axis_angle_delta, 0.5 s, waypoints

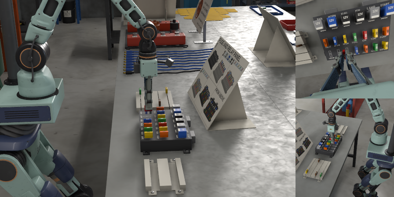R 433 31 908, -1 0 -100, 8 -100 0, 8. Base. Camera 387 -1618 1558, 2 93 -36, 100 -4 -3

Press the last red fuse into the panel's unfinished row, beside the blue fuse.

position: -0.3 -0.7 -1.1; rotation: -0.10 -0.05 -0.99 4.5; gripper: 0.0
